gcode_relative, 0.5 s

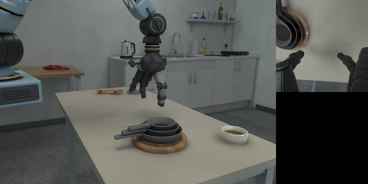R 553 -267 113, 0 0 -100, 15 99 0, 110, tips 0 -71 176, 30 122 160, 0 62 178, -30 125 157. Camera -24 -959 336, 58 78 -22, 81 -59 1

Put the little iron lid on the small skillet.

G91 G1 X56.5 Y102.5 Z-5.9 A0.0 B0.0 C0.0 S75.6
M100 (thumb) 0.0 12.3 0.1
M100 (middle) 0.0 -17.2 -0.1
